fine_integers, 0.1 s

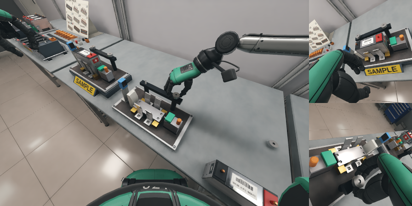R 425 -89 119, 2 1 -100, 3 100 2, 21, tips 14 28 124, 24 64 125, 6 63 125, -10 42 56, -22 42 51. L 494 436 274, -1 0 -100, -98 17 1, 36, tips 15 -21 124, 24 -72 125, 7 -72 126, -10 -40 66, -22 -39 59. Base. Head 0 45. Camera 136 0 436, 61 0 -79, 0 -100 0
42451,-8899,11924,501,31261,231,2092,1352,2791,12419,2425,6424,12511,643,6343,12457,-967,4185,5619,-2188,4159,5103,49387,43643,27399,20182,-24046,-84,3633,1543,-2097,12401,2392,-7221,12524,666,-7240,12552,-976,-4006,6599,-2151,-3944,5918,0,0,0,12,7803

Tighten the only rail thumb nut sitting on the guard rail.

42193,-8768,11896,6000,30654,266,581,1852,4299,12011,2287,5666,12303,612,5827,12291,-1021,4254,5595,-2135,4101,5152,49371,43686,27418,20191,-24051,-81,3664,1555,-2063,12411,2388,-7173,12522,663,-7293,12551,-979,-4015,6575,-2090,-3940,5856,-19,-12,0,17,7801
